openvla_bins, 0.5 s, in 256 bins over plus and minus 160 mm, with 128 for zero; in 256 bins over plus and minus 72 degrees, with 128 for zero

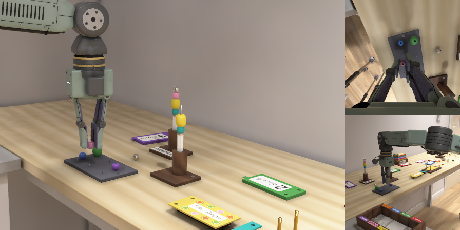R -171 50 992, -3 97 23, 90 -8 44, 14. Camera 343, 3 -97 -23

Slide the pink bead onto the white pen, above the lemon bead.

196 80 103 128 128 128 22
